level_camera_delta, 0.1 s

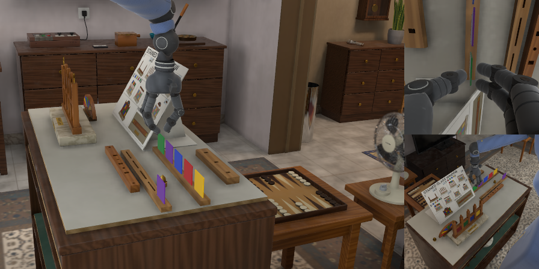R -107 500 1459, -4 100 -1, -93 -4 -38, 15, tips 0 -19 176, 15 18 178, -15 18 178. Base. Camera 610, 1 34 94, 100 -4 0

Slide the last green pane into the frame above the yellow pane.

R501517500500499500501t500500500i500500500m500500500 B500500500
